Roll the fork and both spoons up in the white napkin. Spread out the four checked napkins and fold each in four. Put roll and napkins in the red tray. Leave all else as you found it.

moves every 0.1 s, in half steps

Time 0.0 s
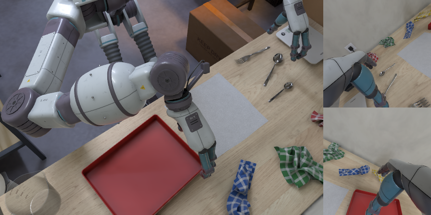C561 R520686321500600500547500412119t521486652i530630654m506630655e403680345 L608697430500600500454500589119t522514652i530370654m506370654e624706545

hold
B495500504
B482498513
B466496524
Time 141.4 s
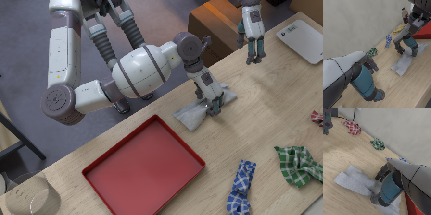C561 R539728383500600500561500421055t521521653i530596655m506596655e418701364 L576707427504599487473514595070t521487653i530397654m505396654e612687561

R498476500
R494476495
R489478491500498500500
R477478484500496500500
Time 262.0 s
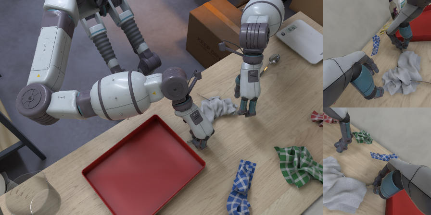C561 R529732349500600500561500421000t520548653i531564654m506566654e399700364 L568724381500600500490500599053t522479653i529405655m506404654e607700510

hold
hold
Rt502520492i500485493
hold
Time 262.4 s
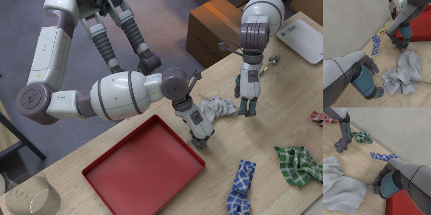C561 R529732349500600500561500421000t520548653i530564654m506566654e399700364 L568724381500600500490500599053t522479653i529405655m506404654e607700510

hold
hold
Rt502520492i498486494
hold
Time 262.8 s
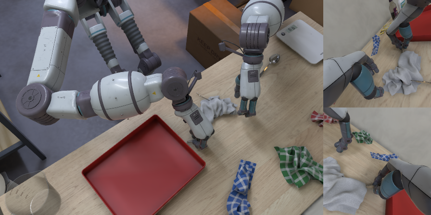C561 R529732349500600500561500421000t520548652i531564654m506566654e399700364 L568724381500600500490500599053t522479653i529405655m506404654e607700510

hold
hold
hold
hold
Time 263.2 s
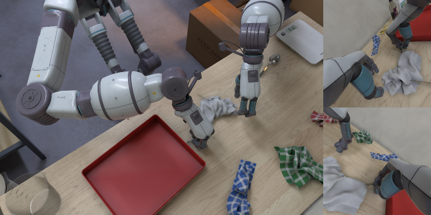C561 R529732349500600500561500421000t520548652i531564654m506566654e399700364 L568724381500600500490500599053t522479653i529405655m506404654e607700510

hold
hold
hold
hold
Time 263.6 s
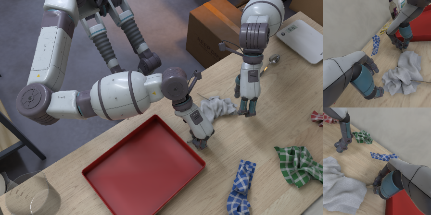C561 R529732349500600500561500421000t520548652i531564654m506566654e399700364 L568724381500600500490500599053t522479653i529405655m506404654e607700510

hold
hold
Rt503520493
hold
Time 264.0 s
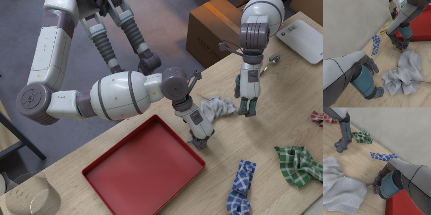C561 R529732349500600500561500421000t521548652i531564654m506566654e399700364 L568724381500600500490500599053t522479653i529405655m506404654e607700510

hold
hold
hold
hold
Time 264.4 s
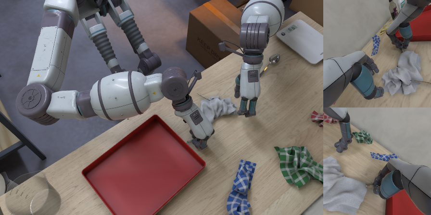C561 R529732349500600500561500421000t521548653i531564654m506566654e399700364 L568724381500600500490500599053t522479653i529405655m506404654e607700510

hold
hold
hold
hold
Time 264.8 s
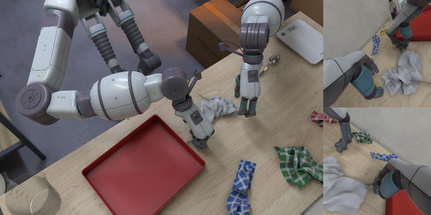C561 R529732349500600500561500421000t521548653i531564654m506566654e399700364 L568724381500600500490500599053t522479653i529405655m506404654e607700510

hold
hold
hold
L498506502
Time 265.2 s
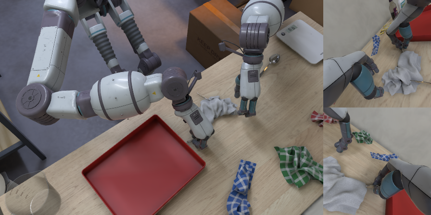C561 R529732349500600500561500421000t521548653i531564654m506566654e399700364 L568724381500600500490500599053t522479653i529405655m506404654e607700510

Rt504521492m501493497 L496512504e502498504
L494518503
L494516503
L496520504
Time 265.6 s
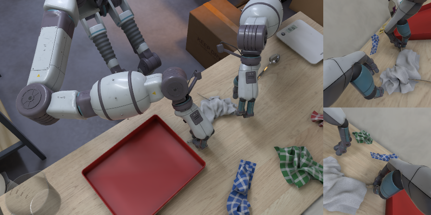C561 R529732349500600500561500421000t521548653i531564654m506566654e399700364 L567727381500600500490500599053t522479653i529405655m506404654e608700511

L498516502
L498516500
L500514500
L500512500
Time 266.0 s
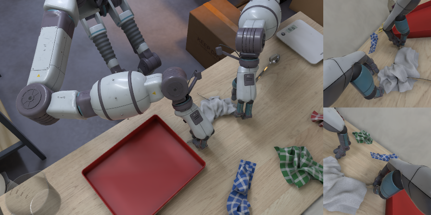C561 R529732349500600500561500421000t521548653i531564654m506566654e399700364 L567730382500600500490500599053t522479653i529405655m506404654e607702512

L500510500
L500510500
hold
L500502500
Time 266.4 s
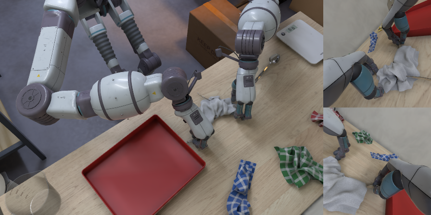C561 R529732349500600500561500421000t521548653i531564654m506566654e399700364 L567732382500600500490500599053t522479653i529405655m506404654e607703512

hold
hold
hold
L500502500
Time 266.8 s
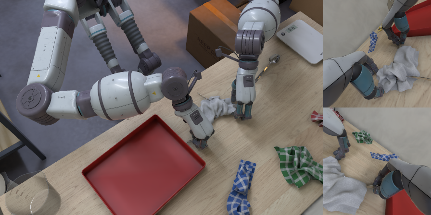C561 R529732349500600500561500421000t521548653i531564654m506566654e399700364 L567732382500600500490500599053t522479653i529405655m506404654e607703512

L500504500
L500504500
L500504500
L500504500
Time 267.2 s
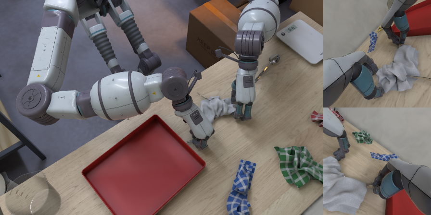C561 R529732349500600500561500421000t521548653i531564654m506566654e399700364 L567733382500600500490500599053t522479653i529405655m506404654e607703512

L500506502
hold
hold
Lt500501500i501500500
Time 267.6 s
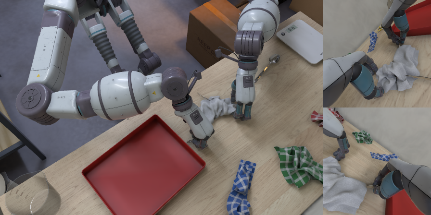C561 R528732349500600500561500421000t521548653i531564654m506566654e399700364 L567733382500600500490500599053t522478653i529405655m506404654e607704512

hold
Rt505521492
Lt499501501
Lt500497500i500504500m500504500
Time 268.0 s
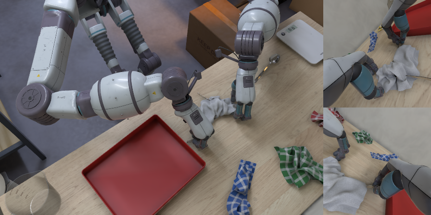C561 R529732349500600500561500421000t521548653i531564654m506566654e399700364 L567733382500600500490500599053t522478653i530405654m506404654e607704512

Lt500496500i500505500m500505500
L500506500t500495500i500505500m500505500
Li500505500m500505500
Lt500496500i500505500m500505500
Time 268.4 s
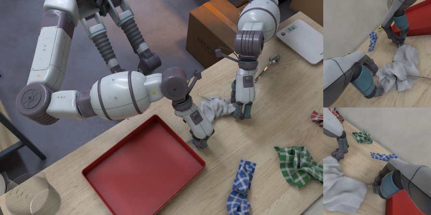C561 R528732349500600500561500421000t521548653i531564654m506566654e399700364 L567733382500600500490500599045t522476653i530410655m506410654e607704512

Lt500495500i500505500m500505500
L500504498i500505500m500505500
Lt500495500i500505500m500505500
L500506498t500494500i500505500m500505500
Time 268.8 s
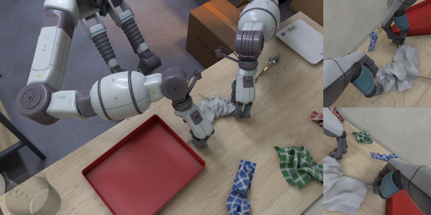C561 R529732349500600500561500421000t521548653i531564654m506566654e399700364 L567733382500600500490500599036t522473654i530416655m506417654e607704512

Lt500494500i500505500m500505500
L500506500t500494500i500505500m500505500
Lt500493499i500505500m500505500
Lt500492499i500505500m500505500
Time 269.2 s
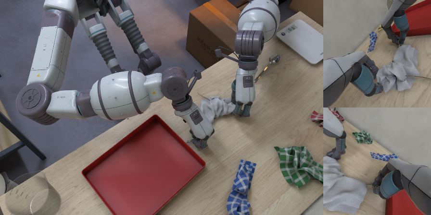C561 R528732349500600500561500421000t521548653i531564654m506565654e399700364 L567733382500600501490499599026t521469654i530422655m506423654e607704512

L502504498i500506500m500505500
Lt500495500i500506500m500505500
Lt500496500i500506500m500505500
L500506502t500496500i500507499m500505500
